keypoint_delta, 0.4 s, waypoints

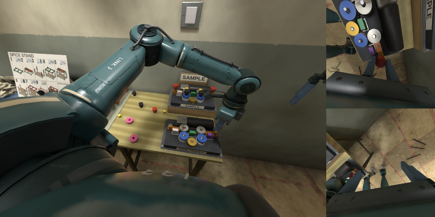R 458 216 226, 0 100 0, 81 0 -58, 110. L 238 372 282, 0 100 0, 64 0 77, 28. Base. Camera 479, 0 69 72, 100 0 0

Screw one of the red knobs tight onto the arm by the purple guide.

R502500500499500500499500500 L500512500497500496503500504 B500500500
